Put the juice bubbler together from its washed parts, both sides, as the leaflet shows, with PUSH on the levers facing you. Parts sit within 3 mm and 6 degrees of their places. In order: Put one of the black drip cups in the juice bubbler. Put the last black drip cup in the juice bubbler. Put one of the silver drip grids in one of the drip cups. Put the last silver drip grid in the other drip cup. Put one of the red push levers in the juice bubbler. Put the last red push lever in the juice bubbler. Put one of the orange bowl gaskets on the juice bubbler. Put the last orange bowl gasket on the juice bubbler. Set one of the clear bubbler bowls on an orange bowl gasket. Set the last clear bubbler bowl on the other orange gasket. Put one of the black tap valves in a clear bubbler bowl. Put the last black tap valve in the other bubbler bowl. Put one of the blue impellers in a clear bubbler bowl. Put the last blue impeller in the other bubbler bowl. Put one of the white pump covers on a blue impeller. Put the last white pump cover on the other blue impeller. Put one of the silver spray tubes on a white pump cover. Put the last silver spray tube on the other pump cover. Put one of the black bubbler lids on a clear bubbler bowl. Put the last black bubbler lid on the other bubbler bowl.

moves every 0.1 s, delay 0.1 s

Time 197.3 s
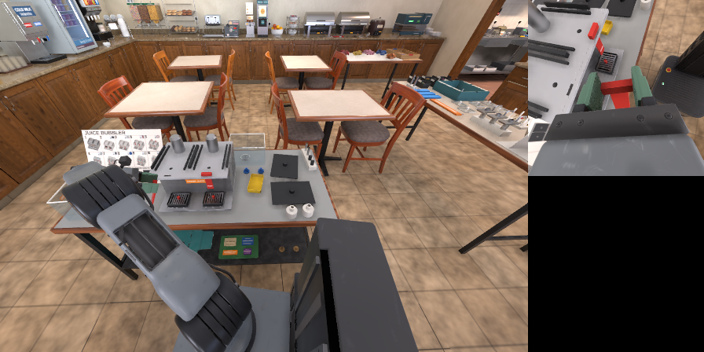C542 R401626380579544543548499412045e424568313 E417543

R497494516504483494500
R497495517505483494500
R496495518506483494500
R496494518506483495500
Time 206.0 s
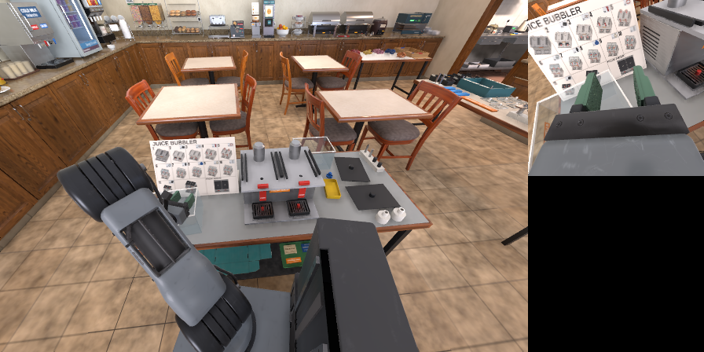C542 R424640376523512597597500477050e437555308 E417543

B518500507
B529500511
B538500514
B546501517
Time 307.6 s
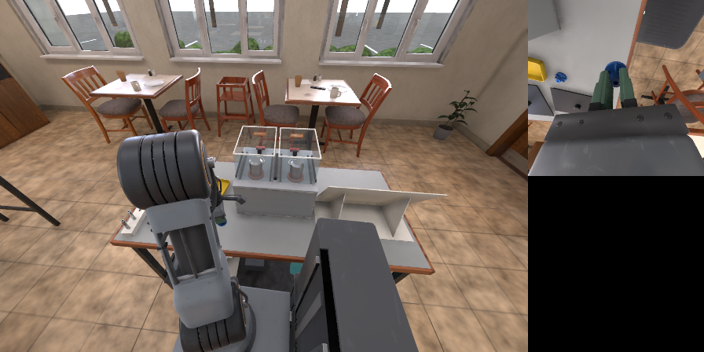C542 R459654357510599501523499403014e471541301 E417543

B452500501
B447500501
B443500501
B439500501
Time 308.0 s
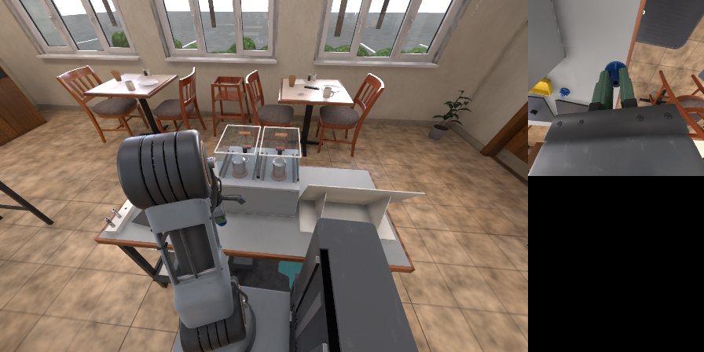C542 R459654357510599502523499403014e472541301 E417543

B435500502
B432500502
B430500502
B428500501
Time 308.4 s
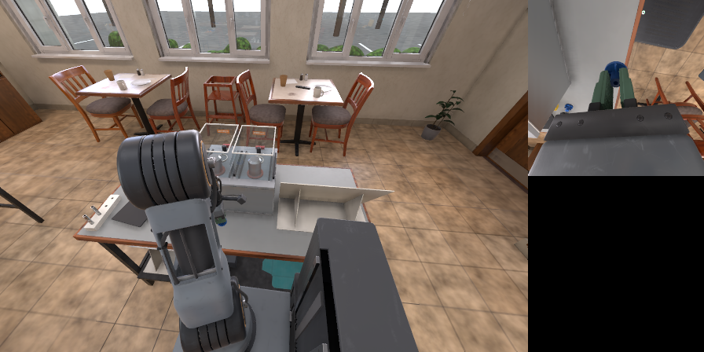C542 R459654357510599502523499403014e469541302 E417543

B426500501
B427500501
B428500502
B428500502
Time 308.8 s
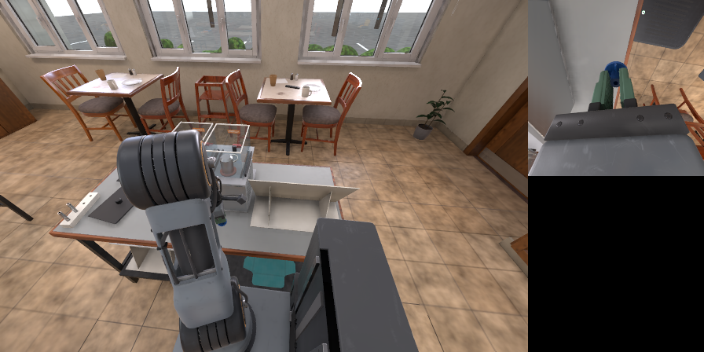C542 R459654357510599502523499403014e472541301 E417543

B429500502
B432500501
B436500501
B439500501
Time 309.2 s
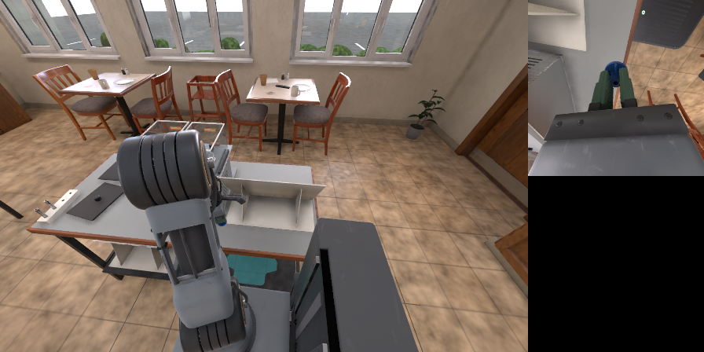C542 R459654357510599502523499403014e468541302 E417543

B443500501
B448500501
B453500501
B458500501
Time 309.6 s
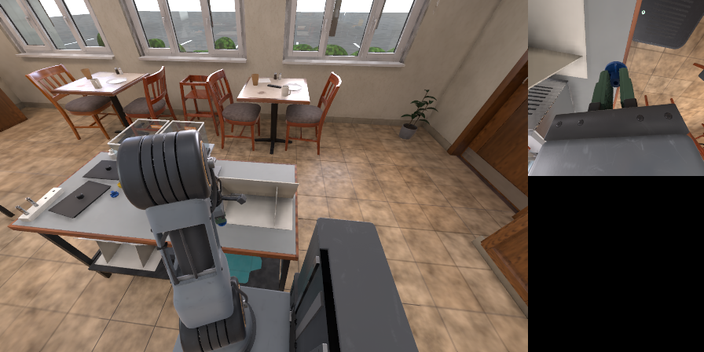C542 R459654357510599502523499403014e471541301 E417543

B464500501
B470500501
B477500501
B484500500
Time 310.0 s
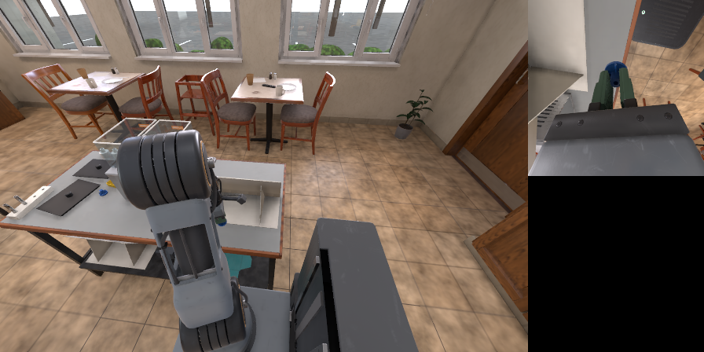C542 R459654357510599502523499403014e469541301 E417543

B491500500
hold
hold
hold
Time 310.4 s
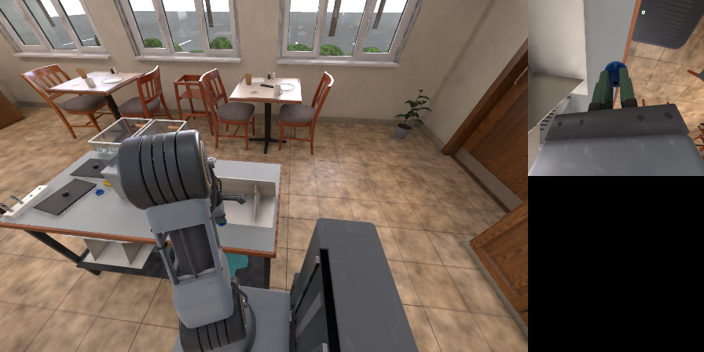C542 R459654357510599502523499403014e468541302 E417543

hold
hold
B498500502
B494500506
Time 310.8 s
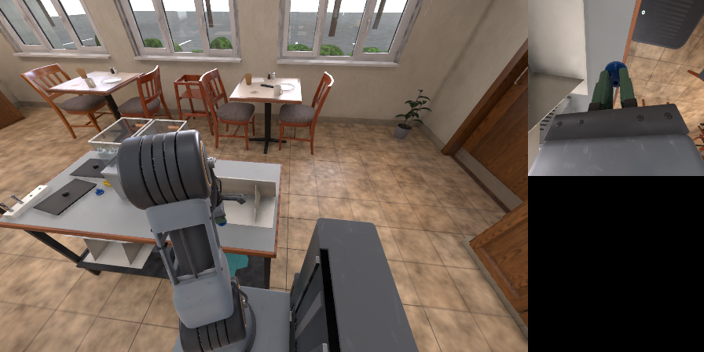C542 R459654357510599502523499403014e469541301 E417543

B488500512
B483500518
B478500523
B473499528
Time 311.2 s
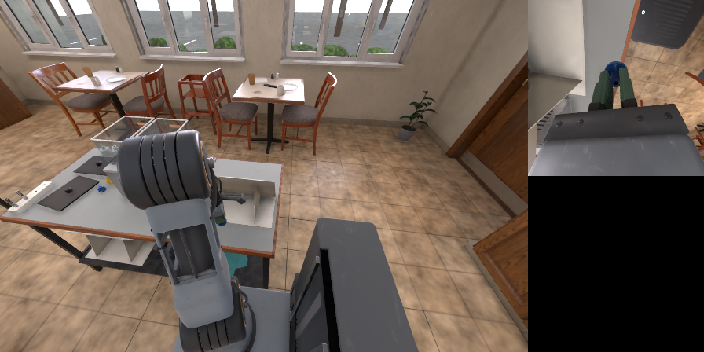C542 R459654357510599502523499403014e470541301 E417543

B468499532
B463499536
R500500500 B458498540
B454498546
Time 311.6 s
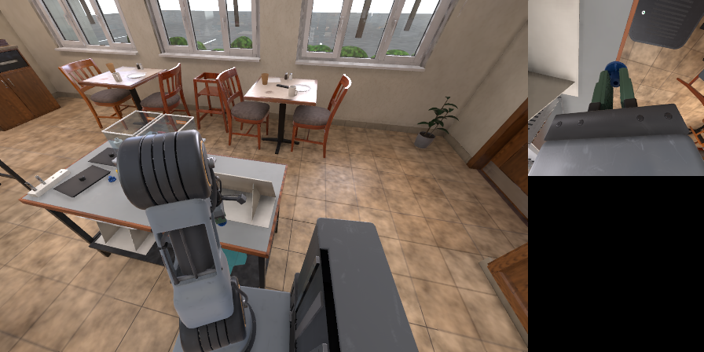C542 R459654357510599502523499403014e471541301 E417543

B450498548
B446497551
B443497556
B439497558
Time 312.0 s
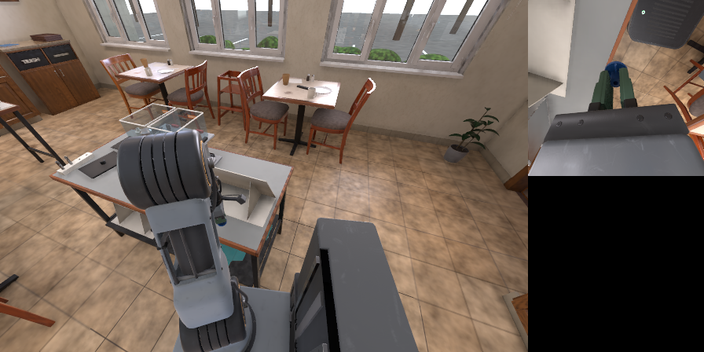C542 R459654357510599502523499403014e471541301 E417543

R500500500 B436496560
B433496565
B431496566
B429495568
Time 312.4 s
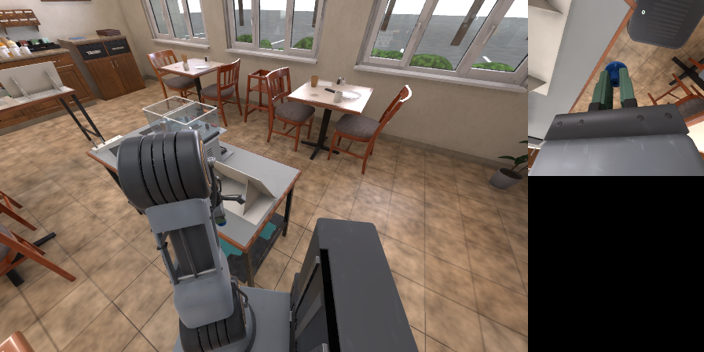C542 R459654357510599502523499403014e472541301 E417543

B428495571
B427495570
B426495570
B425495572
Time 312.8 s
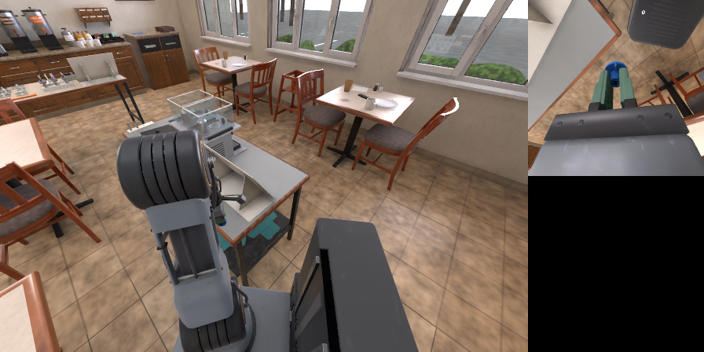C542 R459654357510599502523499403014e472541301 E417543

B425495572
B426495571
R499500500 B426494571
B427495569
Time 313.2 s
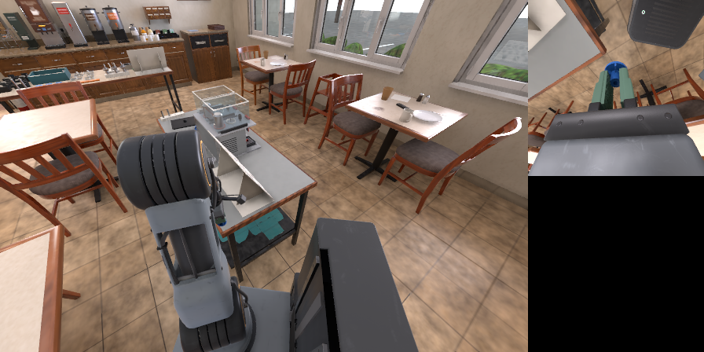C542 R459654357510599502523499403014e472541301 E417543

B429495567
B431495565
B433495565
B436495561
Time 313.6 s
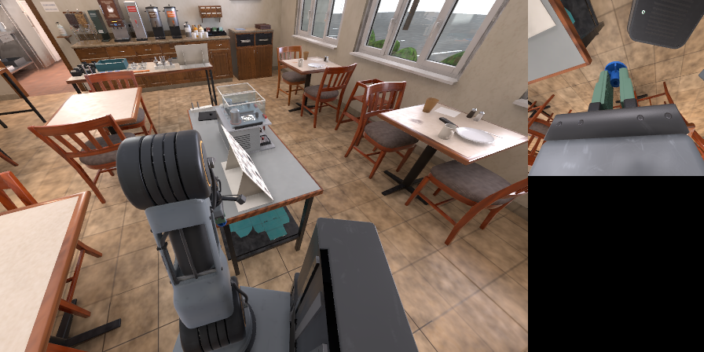C542 R459654357510599502523499403014e471541301 E417543

B439496558
B441496554
B445497551
R500500501 B449497548
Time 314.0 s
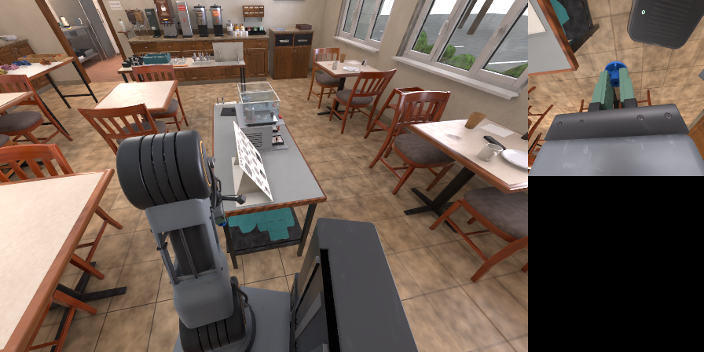C542 R459654357510599502523499403014e468541302 E417543

B452497544
B457498539
B462498533
B467498529
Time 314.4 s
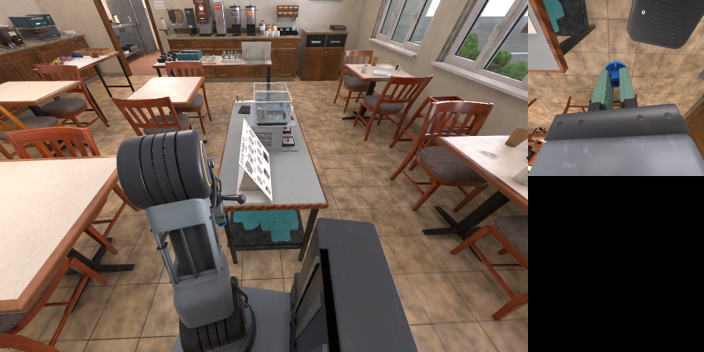C542 R459654357510599502523499403014e470541301 E417543

B471499525
B476499518
R500500500 B481499514
B486499511
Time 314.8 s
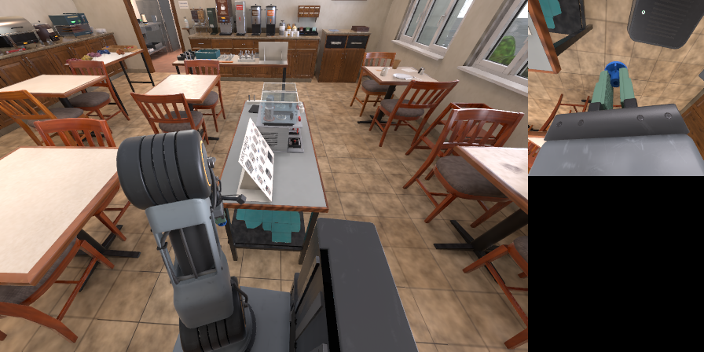C542 R459654357510599502523499403014e468541302 E417543

B492499507
hold
hold
hold
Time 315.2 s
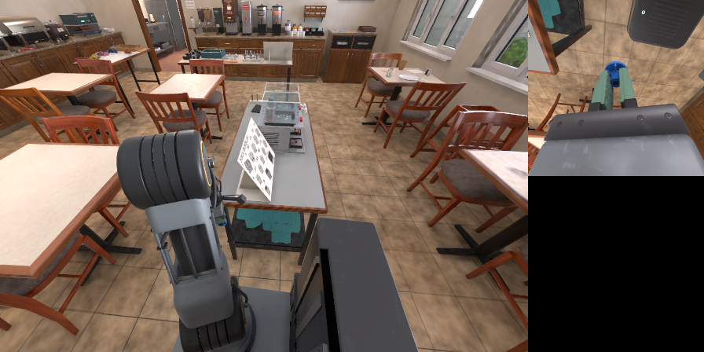C542 R459654357510599502523499403014e469541301 E417543

hold
B500500500
B497500502
B493500506
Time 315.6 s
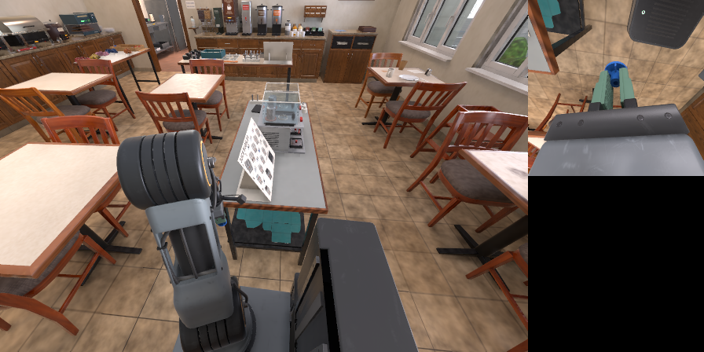C542 R459654357510599502523499403014e469541301 E417543

B488500511
B483500514
B478500518
B473500522
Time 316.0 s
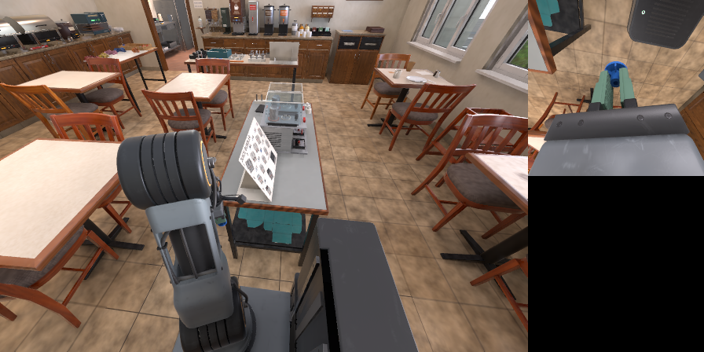C542 R459654357510599502523499403014e470541301 E417543

B468500526
B464499531
B459499537
B455499541
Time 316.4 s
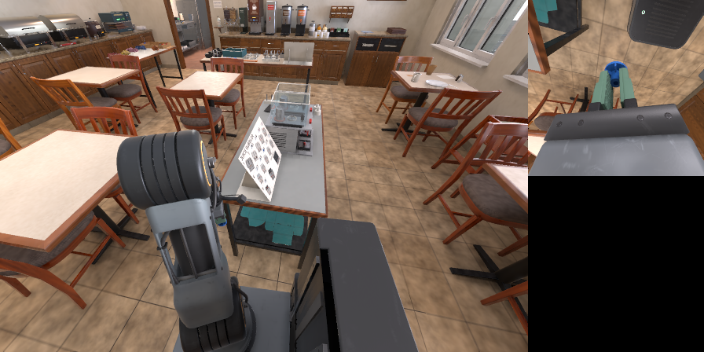C542 R459654357510599502523499403014e471541301 E417543

R500500500 B451499544
B448498549
B444498554
B441497557
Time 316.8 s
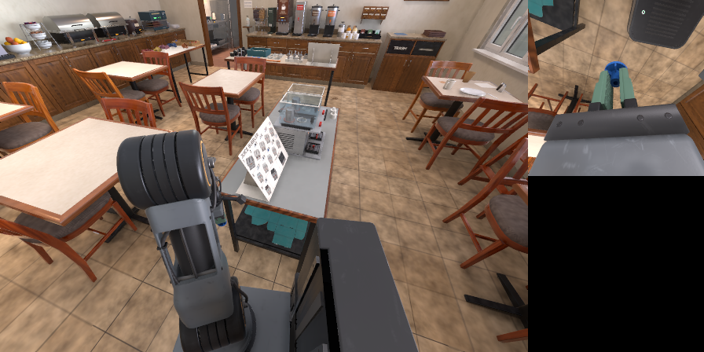C542 R459654357510599502523499403014e468541302 E417543

B438497560
B435497563
B432496565
B431496568
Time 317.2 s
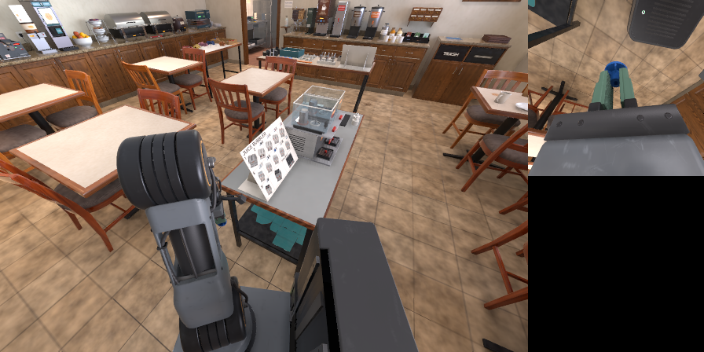C542 R459654357510599502523499403014e472541301 E417543

R499500500 B430496568
R499500500 B428495570
B426495572
B426495571
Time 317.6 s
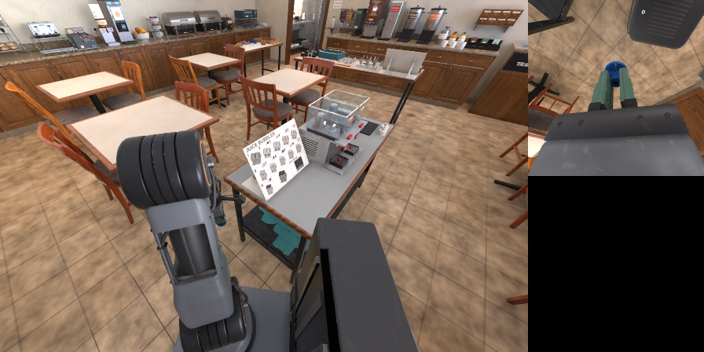C542 R459654357510599502523499403014e472541301 E417543

B426495570
B426495571
B425495571
B427495570
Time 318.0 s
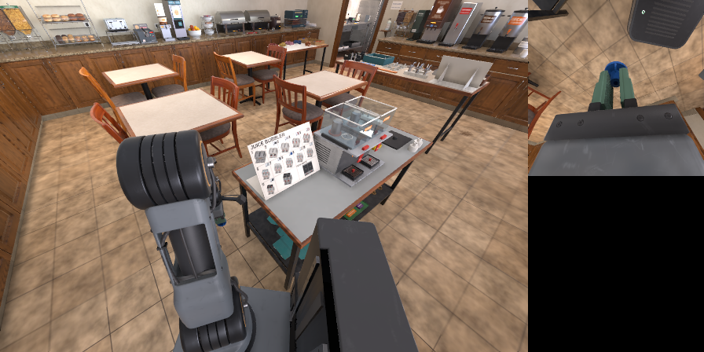C542 R459654357510599502523499403014e471541301 E417543

B427495570
B429495568
B431495566
B432495564
